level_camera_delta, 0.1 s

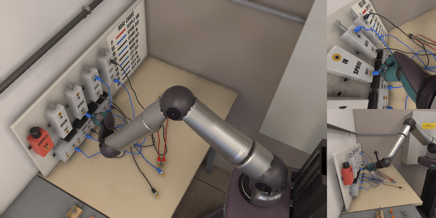R -289 1095 770, -79 39 47, 57 21 79, 0, tips 9 47 122, 17 50 124, 6 43 68, -10 40 61, -21 40 54. Base. Camera 1280, 0 80 59, 100 0 0

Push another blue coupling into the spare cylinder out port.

R491498502500500500501t507513495i503485493m500500497r500500497l500500498 B500500500
